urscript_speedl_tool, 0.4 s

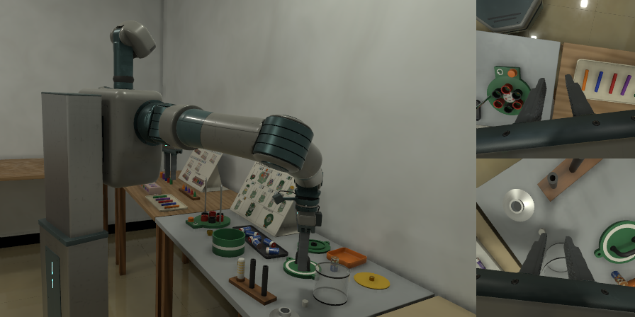R 208 475 1041, 0 100 0, 12 0 99, 34. L -308 390 1762, 1 100 0, -70 1 72, 38. Base. Camera 1348, 1 16 99, 100 -4 0

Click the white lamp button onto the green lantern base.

speedl(in_tool([-0.028, -0.049, 0.089, 0.00, 0.02, 0.21]), a=5) # right
rq_move(187) # right
speedl(in_tool([0.010, 0.178, -0.155, 0.00, 0.00, 0.00]), a=5) # left
rq_move(180) # left
set_base([0.000, 0.000, 0.000])
